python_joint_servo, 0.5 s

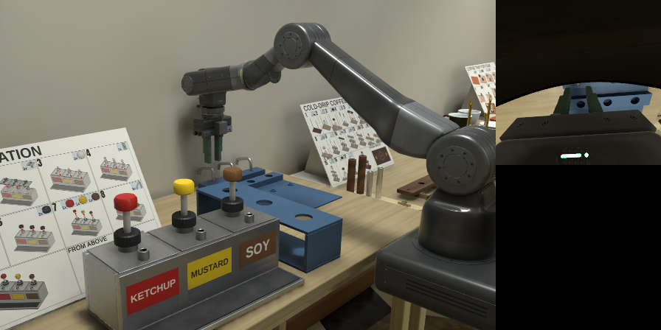R joints -3 70 31 0 79 4, 795 -23 95, 0 0 -100, -1 -100 0, 28. Torso joints 438. Base. Camera -300 997 503, 66 -70 -28, -73 -69 1
arm.servo_j([-0.056, 1.216, 0.538, 0.003, 1.385, 0.064])
arm.gripper.move(0.028)
torso.move(0.438)
base.move(0.000, 0.000, 0.000)

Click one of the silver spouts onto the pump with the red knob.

arm.servo_j([-0.058, 1.272, 0.572, -0.006, 1.296, 0.059])
